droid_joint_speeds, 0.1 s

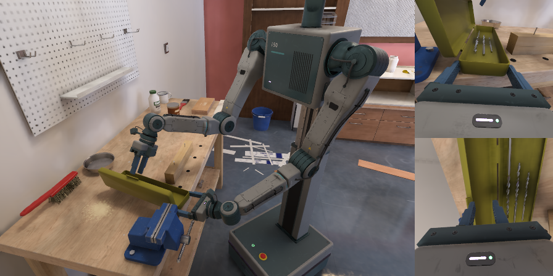R joints 32 -4 78 7 -77 61, 764 -167 141, 53 19 -83, -70 -45 -55, 36. L joints 13 -9 63 80 -53 80, 634 -25 16, 52 -84 -16, -85 -53 0, 100. Torso joints 926. Camera 909 652 737, -44 -75 -50, -85 52 -3

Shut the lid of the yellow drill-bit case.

[0.05, 0.05, -0.07, 0.37, 0.06, -0.05, 0.67, 0.00, 0.00, 0.00, 0.00, 0.00, 0.00, 0.19, 0.000]
